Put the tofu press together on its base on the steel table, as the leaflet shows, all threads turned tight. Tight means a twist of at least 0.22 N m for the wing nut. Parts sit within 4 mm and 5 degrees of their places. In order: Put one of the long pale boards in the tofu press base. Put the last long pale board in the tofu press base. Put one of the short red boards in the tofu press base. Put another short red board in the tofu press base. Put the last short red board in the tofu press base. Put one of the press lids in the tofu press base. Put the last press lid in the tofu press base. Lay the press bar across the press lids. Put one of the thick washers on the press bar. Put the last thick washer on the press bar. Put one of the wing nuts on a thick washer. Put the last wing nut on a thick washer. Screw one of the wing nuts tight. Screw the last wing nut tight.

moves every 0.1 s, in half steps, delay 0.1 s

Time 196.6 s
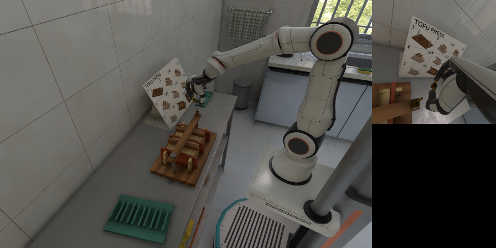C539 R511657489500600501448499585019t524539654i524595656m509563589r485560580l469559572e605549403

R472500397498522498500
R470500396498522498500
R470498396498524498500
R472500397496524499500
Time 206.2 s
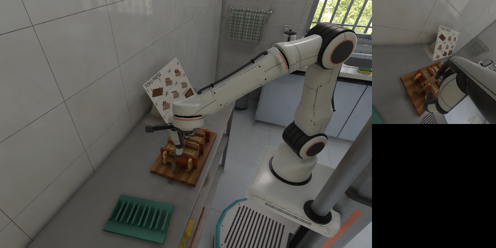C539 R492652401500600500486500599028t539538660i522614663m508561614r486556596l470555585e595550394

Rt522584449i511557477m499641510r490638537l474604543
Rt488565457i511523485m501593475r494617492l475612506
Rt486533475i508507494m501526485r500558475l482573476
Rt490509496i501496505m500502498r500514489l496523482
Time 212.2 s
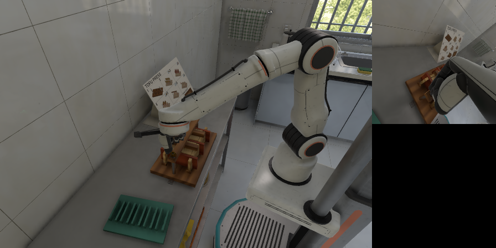C539 R482660406500600500485500599000t530562614i525565676m509562606r486557594l468555585e585553393

R552498494i499505501
R541498470i499505502
R516500456i499506502
R493500454
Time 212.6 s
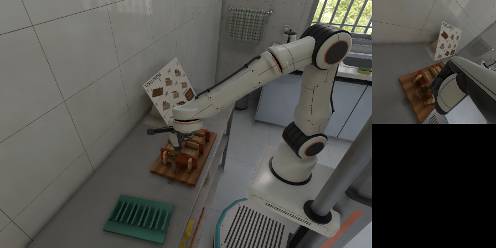C539 R491660406499600500485500599000t530562614i524568677m509562606r486557594l468555585e593551394

R486500470i500501500
R490500488
R494500499i500497499
hold
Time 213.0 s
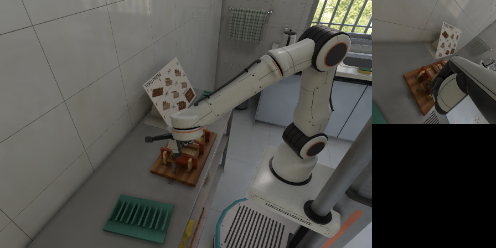C539 R491660399500600500485499599000t530563614i524570677m509562606r486557594l468555585e590551392

hold
hold
R498498500
R493498497
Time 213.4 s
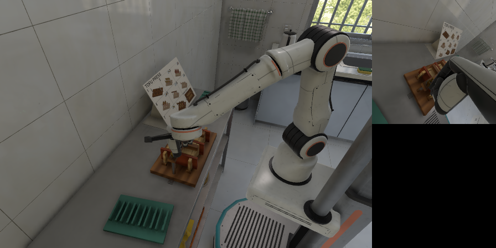C539 R490660399500600500485500599000t530563614i524568677m509562606r486557594l468555585e590551392

R489498496
R487498498i500501500
R488498500
R488498500
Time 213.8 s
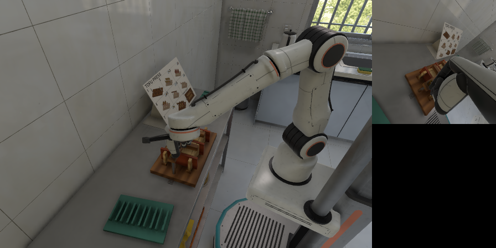C539 R488660398500600500485500599000t530563614i525567676m509562606r486557594l468555585e589552392

R486498503
R487498505
R487498507
R487498509i499505502
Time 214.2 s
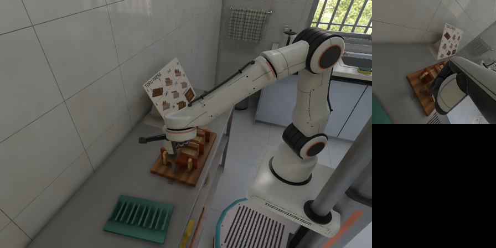C539 R486660398500600500485500599000t530562614i525565676m509562606r486557594l468555585e587552391

R488498510
R486496513
R486498513i499507502
R488498514i498508503
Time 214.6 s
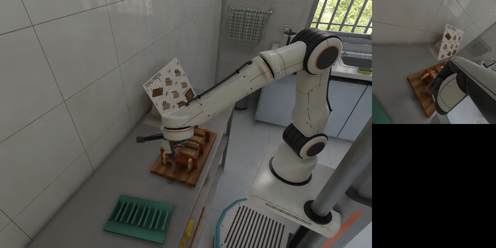C539 R484660399500600500485500599000t530562614i525563675m509562606r486557594l468555585e585553391

R491498516
R493500518i498510503
R495500519i498511504
R498500521i497514505
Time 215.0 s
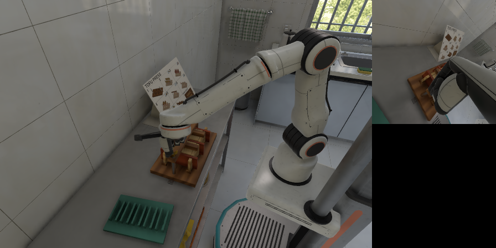C539 R482660401500600500485500599000t530562614i526559673m509562606r486557594l468555585e584553391

R498500521i497516506
R500500522i497517506
R503500524i497518506
R505500526
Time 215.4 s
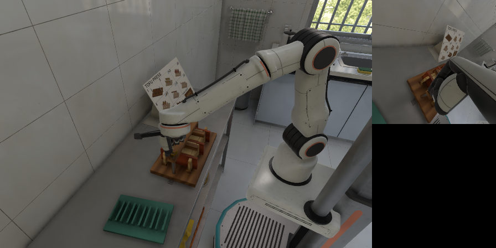C539 R482660402500600499484500599000t530562614i526557673m509562606r486557594l468555585e584553392

R502498502500500500500i496521507
R502498500i496523508
Ri496525507
Ri496525507
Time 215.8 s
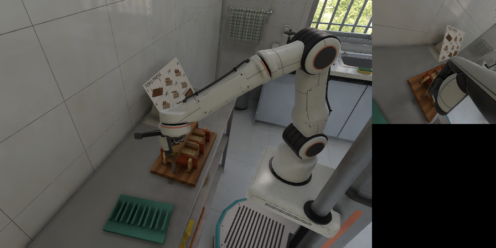C539 R482660402499600499484501599000t530562614i526561674m509562606r486557594l468555585e585553392

Ri495527507
Ri495527507
Ri495529507
Ri495530507
hold
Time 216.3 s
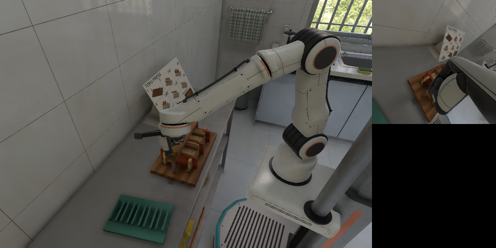C539 R482659401499600499484501599000t530562614i525562675m509562606r486557594l468555585e585553392

Ri495532507
Ri495532507
Ri494533507
Ri494534507
hold
Ri495533507
hold
R505504513i494534507
R509508506504502497500i494536507
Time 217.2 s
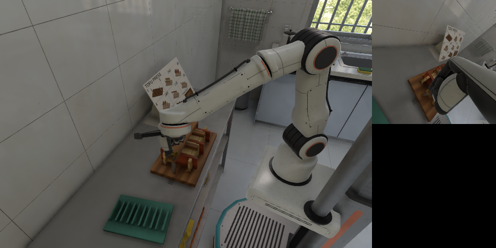C539 R482659401499600499484501599000t530563614i525564675m509562606r486557594l468555585e585553392

R515506503504504497500i494536507
R521502502
R521488504
R516472509
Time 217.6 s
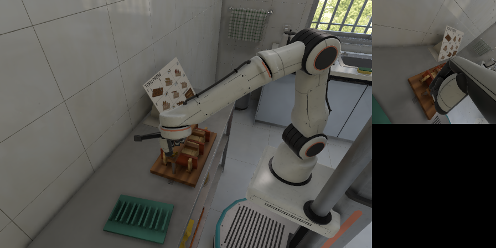C539 R483659399499600500485500599000t530563614i524571678m509562606r486557594l468555585e585553391

R512462522502504500500i495526504
R513466534502508500500i496521503
R519478547500516498500i502486498
R528488560500522498500i504474496
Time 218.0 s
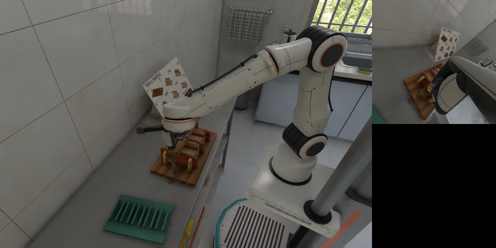C539 R486653403500600501488499599000t530563614i520598682m509562606r486557594l468555585e589552393

R537494578500528500500i504472494
R543496588502530500500i502486496
R547494595502534500500
R549494597502534500500
